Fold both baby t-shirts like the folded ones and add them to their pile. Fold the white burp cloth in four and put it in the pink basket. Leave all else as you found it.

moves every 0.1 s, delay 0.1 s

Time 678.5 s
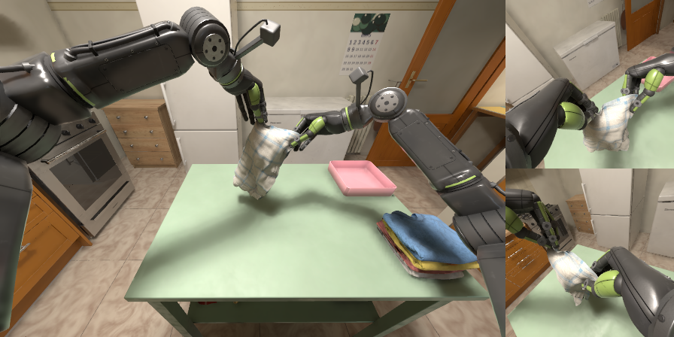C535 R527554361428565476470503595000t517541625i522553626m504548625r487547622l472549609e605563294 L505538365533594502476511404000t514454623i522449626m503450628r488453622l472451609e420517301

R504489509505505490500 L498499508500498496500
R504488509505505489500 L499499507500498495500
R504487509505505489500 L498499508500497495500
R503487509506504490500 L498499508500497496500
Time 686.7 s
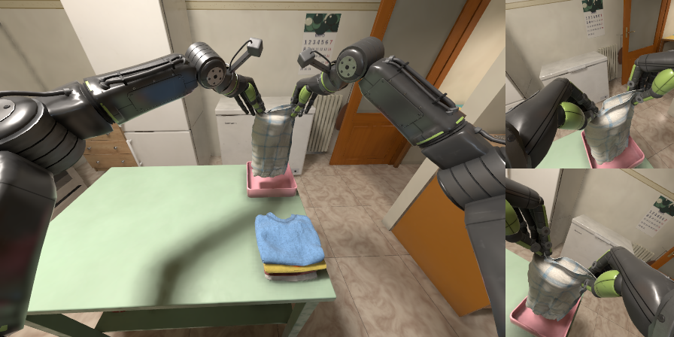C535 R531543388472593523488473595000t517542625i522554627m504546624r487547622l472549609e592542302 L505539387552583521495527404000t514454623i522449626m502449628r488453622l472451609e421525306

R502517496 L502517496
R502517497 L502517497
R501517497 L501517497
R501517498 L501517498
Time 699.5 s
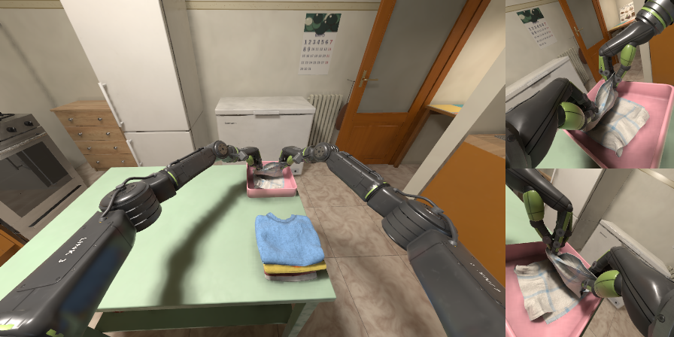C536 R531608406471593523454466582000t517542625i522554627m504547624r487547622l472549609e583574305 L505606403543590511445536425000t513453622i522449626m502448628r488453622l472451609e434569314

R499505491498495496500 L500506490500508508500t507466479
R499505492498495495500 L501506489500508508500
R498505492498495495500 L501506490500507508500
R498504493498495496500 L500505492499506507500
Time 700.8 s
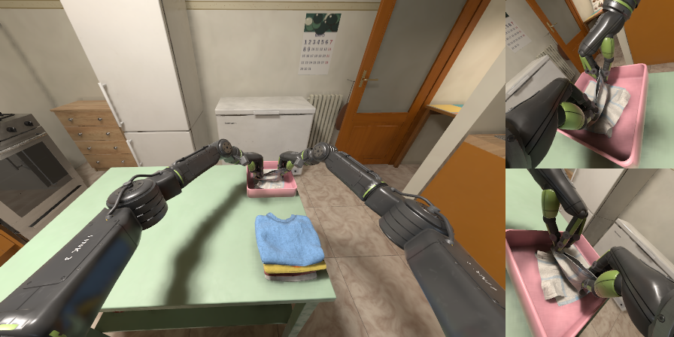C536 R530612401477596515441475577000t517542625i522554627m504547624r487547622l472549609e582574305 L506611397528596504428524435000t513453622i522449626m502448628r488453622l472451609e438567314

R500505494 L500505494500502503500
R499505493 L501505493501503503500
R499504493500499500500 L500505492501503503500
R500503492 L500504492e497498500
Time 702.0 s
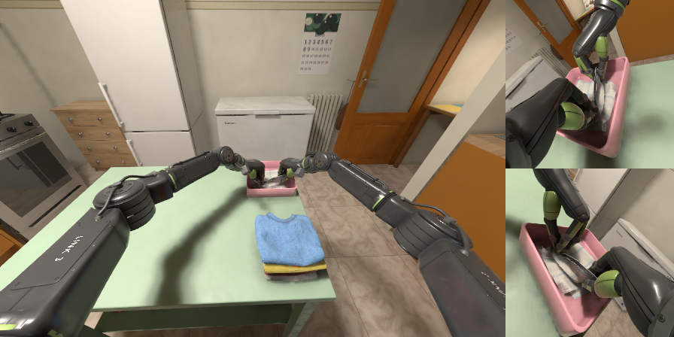C536 R530616395478596515441474576000t517542625i522554627m504547624r487547622l472549609e589577301 L506616390524597504424521438000t513453622i522449626m502448628r488453622l472451609e432567314

hold
hold
R500498499t504538478i497475488m501492495r500501500l500501500
R500498499501499501500t501520490i498489495m500502499r500508500l498507501
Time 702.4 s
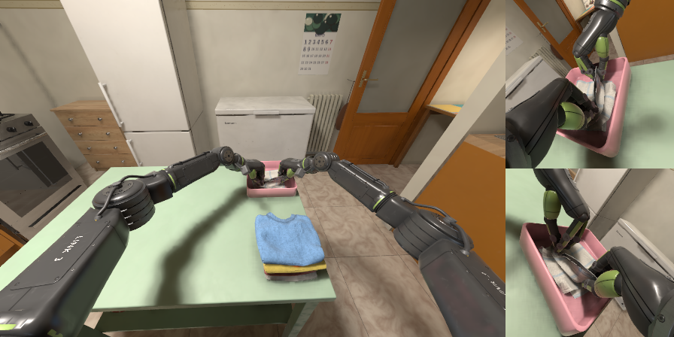C536 R530616394478596515441474576000t517542625i522554627m505547624r487547622l472549609e589577301 L506615390524597504424521438000t513453622i522449626m502448628r488453622l472451609e432567314

Rt499496498i499507499m499512500r499515500l499513501
Rt497485500i500512500m497517501r500517500l501514500 L500499499
Rt496481501i499513499m498519502l501512500
Ri499508499m499512501r501507500l501507499
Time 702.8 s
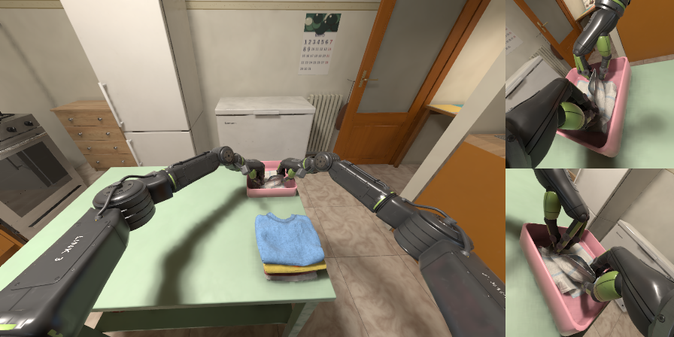C536 R531616394477596516440473576011t516536624i521563626m504560625r487562622l472562610e589578301 L506616390524597503424521438000t513453622i522449626m502448628r488453622l472451609e432567314

R499498496t499495500i499502499m500504500l501505500e501497501
R499498493500500499500i500498499m500499500e504496499
R499495490
R499493489500500500500m500499500
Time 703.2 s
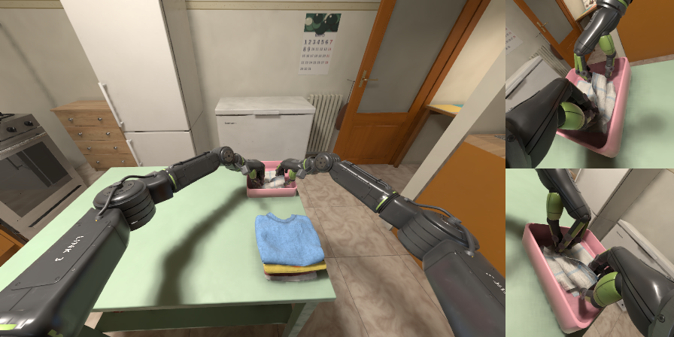C536 R530616393478596515440474576025t515527624i521567625m504567625r488567622l473569610e591577300 L506616390524597503424521438000t513453622i522449626m502448628r488453622l472451609e432567314

R500491491
R499488493
R499486495
R499486497
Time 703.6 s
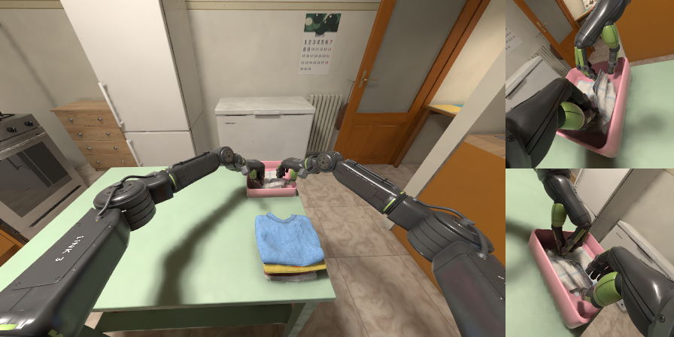C536 R531612390477596516440474576025t515527624i521566625m504566625r488567622l473569610e594576299 L506616390524597503424521438000t513453622i522449626m502448628r488453622l472451609e432567314

R499487499
R499487500
R498486502
R498487504
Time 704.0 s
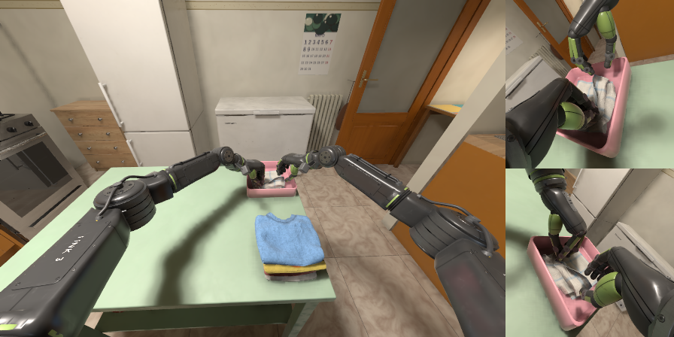C536 R530607390477596515440474576025t515527624i521566625m504566625r488567622l473569610e595574299 L506616390524597503424521438000t513453622i522449626m502448628r488453622l472451609e432567314

R498490504
R498493503
hold
hold
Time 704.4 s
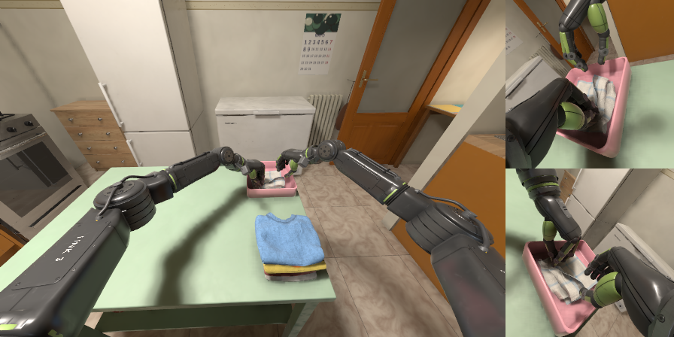C536 R530604392477596515440474576025t515527624i521566625m504566625r488567622l473569610e593572301 L506616390524597503424521438000t513453622i522449626m502448628r488453622l472451609e432567314

hold
R498499502501500502500t500504500i500497500m500495500r500495500l500495500
R496499505503501503500
R492500508504501505500t500504500i500497500m500495500l500495500
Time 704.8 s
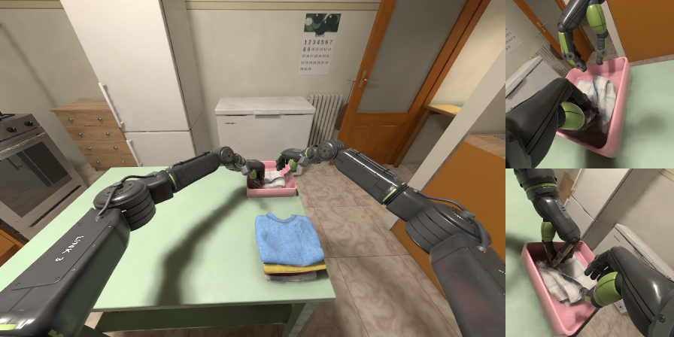C536 R529604393476596516441472576021t515529624i521565625m504564625r488564622l473567610e592572301 L506616390524597503424521438000t513453622i522449626m502448628r488453622l472451609e432567314

R490501511505501506500t500501500m501500500
R489503511506502507500t501509498i500496499m500498499
R489504511506502507500t500502500i500498500m500499500
R488505510504501506500t501509497i500496499m500497499
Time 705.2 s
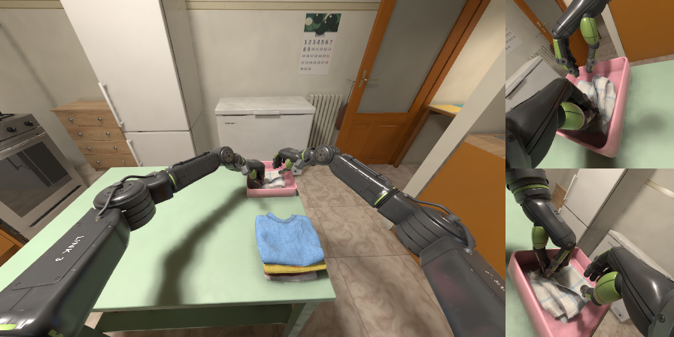C536 R525605398467591524446461574012t515534623i521561624m504561625r488562622l473563610e589576301 L506616390524597503424521438000t513453622i522449626m502448628r488453622l472451609e432567314

R488505510503501504500t500497501i500500501m500500501
R487506509t501508498i500497499m500498499
R487507508t499495502i500503501m500501501
R487508507i500501500
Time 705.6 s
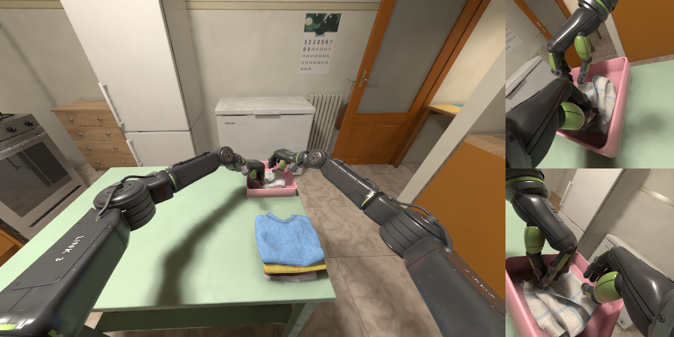C536 R520608403463589527448456573006t516538623i521559624m504559625r488562622l473563610e583579303 L506616390524597503424521438000t513453622i522449626m502448628r488453622l472451609e432567314

R488510506i500502501
R492513503
R495514501
R498512499
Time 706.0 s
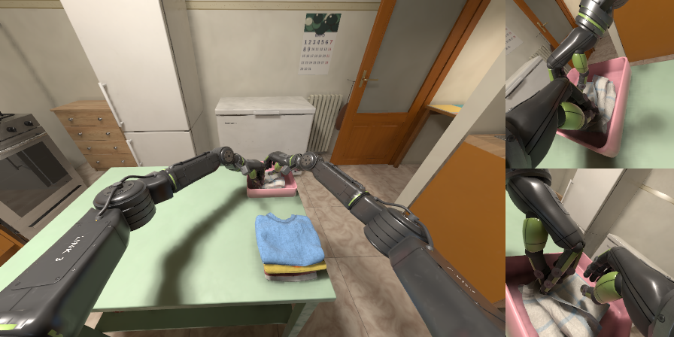C536 R516613405464589527448456573013t515533624i521561625m504560626r488562622l473563610e576581305 L506616390524597503424521438000t513453622i522449626m502448628r488453622l472451609e432567314

R499509498
hold
R500500499
hold
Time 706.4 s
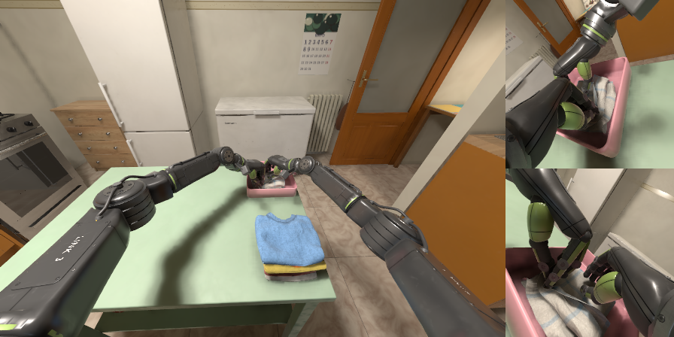C536 R515617405463589527448456573013t515533624i521561625m504560626r488562622l473563610e574583305 L506616390524597503424521438000t513453622i522449626m502448628r488453622l472451609e432567314

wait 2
R500499498
R500501498
R500502498
R499502498
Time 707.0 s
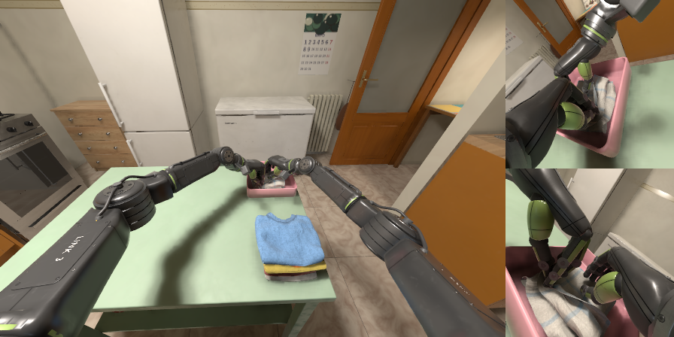C536 R515618405464589527448456573013t515533624i521561625m504560626r488562622l473563610e574583305 L506616390524597503424521438000t513453622i522449626m502448628r488453622l472451609e432567314

R499502498
R500502498
R500502499
R500502499
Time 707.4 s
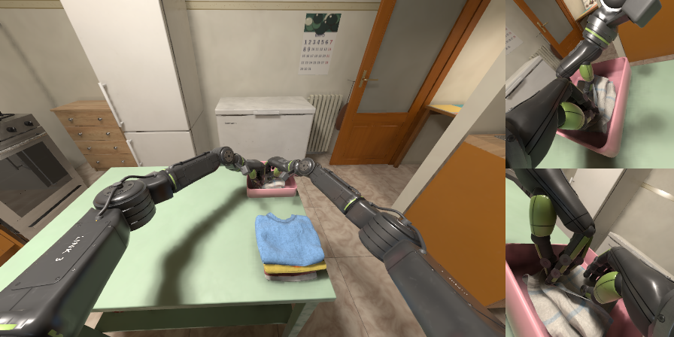C536 R515619405463589527448456573013t515533624i521561625m504560626r488562622l473563610e574584305 L506616390524597503424521438000t513453622i522449626m502448628r488453622l472451609e432567314

R499502498
R500502498
R500503498
R499498499
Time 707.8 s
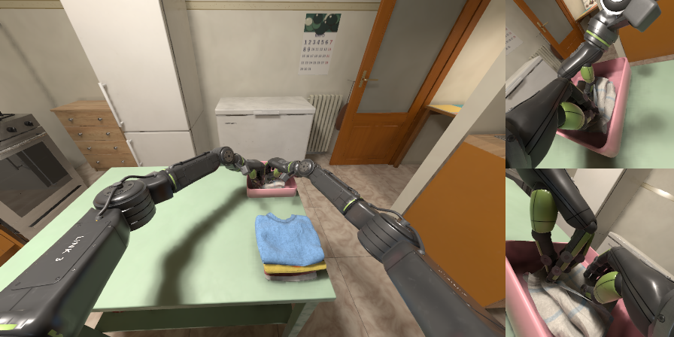C535 R515620405463589528448456573012t515534624i521561625m504560626r488562622l473563610e573584305 L506616390524597503424521438000t513453622i522449626m502448628r488453622l472451609e432567314

hold
R499498499
hold
hold
hold
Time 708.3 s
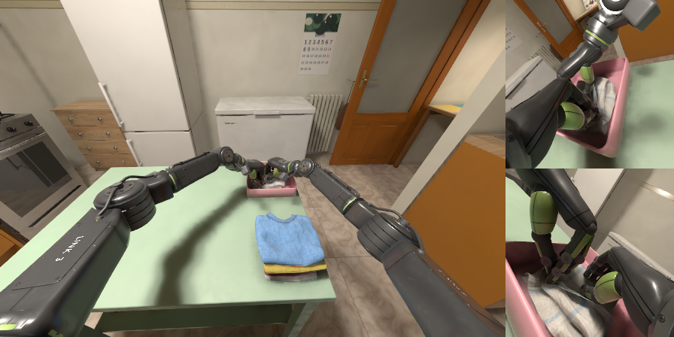C536 R515620405464589527448456573013t515533624i521561625m504560626r488562622l473563610e573584305 L506616390524597503424521438000t513453622i522449626m502448628r488453622l472451609e432567314

R500499498 L499497499
L499496499501501499500
Rt501498501 L499494498501502498500
R500500499501501500500 L499494498501502497500
L499493498502502496500
